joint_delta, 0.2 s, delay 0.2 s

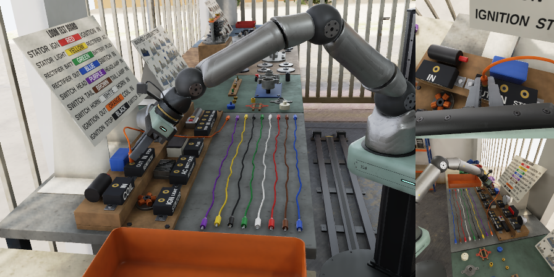R joints 14 45 -11 69 -1 24 13, 771 -293 99, 59 -35 -73, -51 -86 0, 10. Torso joints 425. Base. Camera 1241 560 527, -59 -71 -39, -75 65 -5

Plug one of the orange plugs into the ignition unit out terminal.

R500512499502500494502490 B500500500
